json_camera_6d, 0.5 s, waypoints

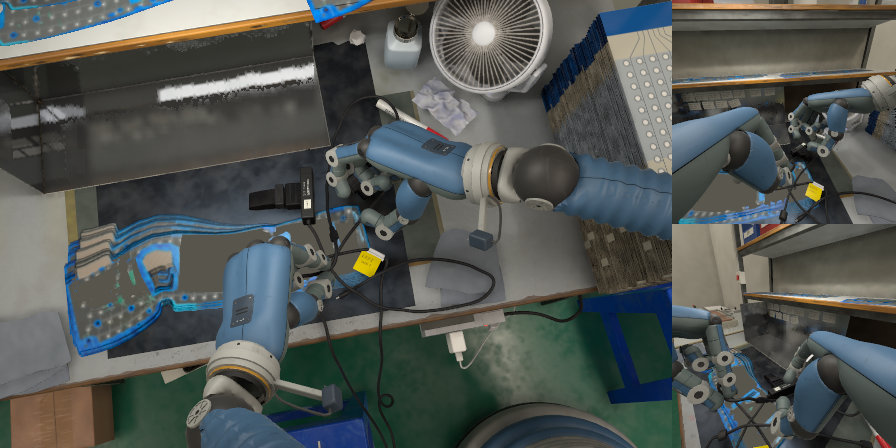R 29 -29 971, -48 45 75, -66 -75 3, 15, tips 30 46 176, 32 104 178, 11 70 120, -19 65 106. L -25 72 920, 44 -6 90, 30 95 -8, 0, tips 27 -59 200, 30 -85 201, 11 -72 101, -19 -69 90. Camera 1066, 0 -23 -97
{"right": {"position": [0.029, -0.029, 0.971], "rotation": [-0.580, 0.484, -0.656, -0.661, -0.750, 0.031], "gripper": 0.015, "thumb": [0.030, 0.046, 0.176], "index": [0.032, 0.104, 0.178], "middle": [0.011, 0.070, 0.120], "ring": [-0.019, 0.065, 0.106]}, "left": {"position": [-0.025, 0.072, 0.920], "rotation": [0.847, -0.305, -0.435, 0.302, 0.950, -0.080], "gripper": 0.000, "thumb": [0.027, -0.059, 0.200], "index": [0.030, -0.085, 0.201], "middle": [0.011, -0.072, 0.101], "ring": [-0.019, -0.069, 0.090]}}

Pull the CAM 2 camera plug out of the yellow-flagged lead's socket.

{"right": {"position": [0.022, -0.009, 0.956], "rotation": [-0.568, 0.376, -0.732, -0.651, -0.749, 0.120], "gripper": 0.016, "thumb": [0.030, 0.046, 0.176], "index": [0.032, 0.104, 0.178], "middle": [0.010, 0.070, 0.119], "ring": [-0.019, 0.064, 0.107]}, "left": {"position": [-0.026, 0.089, 0.905], "rotation": [0.844, -0.311, -0.436, 0.304, 0.948, -0.088], "gripper": 0.000, "thumb": [0.028, -0.082, 0.193], "index": [0.033, -0.065, 0.194], "middle": [0.011, -0.071, 0.101], "ring": [-0.018, -0.069, 0.090]}}
